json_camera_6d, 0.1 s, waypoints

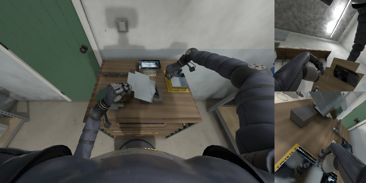R 264 -111 740, 14 51 85, -99 9 11, 0, tips 16 40 124, 23 52 125, 8 52 125, -10 43 56, -22 42 51. L -44 -18 470, 84 -43 33, -3 58 82, 0, tips 15 -42 123, 23 -53 125, 7 -53 125, -10 -43 56, -22 -42 51. Base. Head 0 56. Camera 615, 0 -56 -83
{"right": {"position": [0.264, -0.111, 0.740], "rotation": [0.018, 0.855, -0.519, -0.990, 0.087, 0.110], "gripper": 0.000, "thumb": [0.016, 0.040, 0.124], "index": [0.023, 0.052, 0.125], "middle": [0.008, 0.052, 0.125], "ring": [-0.010, 0.043, 0.056], "little": [-0.022, 0.042, 0.051]}, "left": {"position": [-0.044, -0.018, 0.470], "rotation": [0.544, 0.695, -0.469, -0.030, 0.575, 0.817], "gripper": 0.000, "thumb": [0.015, -0.042, 0.123], "index": [0.023, -0.053, 0.125], "middle": [0.007, -0.053, 0.125], "ring": [-0.010, -0.043, 0.056], "little": [-0.022, -0.042, 0.051]}, "base": [0.000, 0.000, 0.000], "head": [0.001, 0.977]}

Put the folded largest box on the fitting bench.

{"right": {"position": [0.264, -0.111, 0.740], "rotation": [0.018, 0.855, -0.519, -0.990, 0.088, 0.111], "gripper": 0.000, "thumb": [0.019, 0.069, 0.109], "index": [0.020, 0.041, 0.120], "middle": [0.005, 0.038, 0.117], "ring": [-0.010, 0.044, 0.055], "little": [-0.022, 0.042, 0.051]}, "left": {"position": [0.013, -0.001, 0.480], "rotation": [0.562, 0.685, -0.463, -0.083, 0.604, 0.793], "gripper": 0.000, "thumb": [0.019, -0.071, 0.108], "index": [0.018, -0.031, 0.113], "middle": [0.004, -0.031, 0.109], "ring": [-0.010, -0.042, 0.056], "little": [-0.021, -0.042, 0.051]}, "base": [0.000, 0.000, -0.001], "head": [0.015, 0.963]}
